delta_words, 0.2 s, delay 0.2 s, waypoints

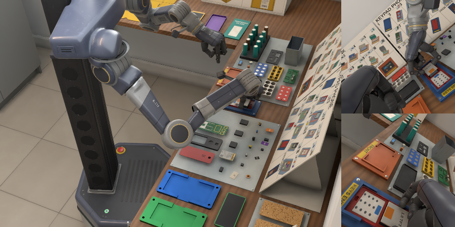R 202 1212 1318, -13 99 5, 44 1 90, 20, tips 17 22 107, 17 70 108, 6 44 65, -10 41 58, -22 41 52. L 115 1116 1463, 27 95 -16, -81 32 50, 0, tips 21 -44 80, 18 -48 124, 6 -44 74, -10 -40 66, -22 -38 59. Base. Camera 1992, -4 69 72, 100 6 0

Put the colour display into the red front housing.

R down 3 near 1 tipaway 0 close 15t500502499i501496498m500500500r500500500l501499500 L right 0 tipaway 0t500500500i499499500m500500501r500500501l500500500 B500500500
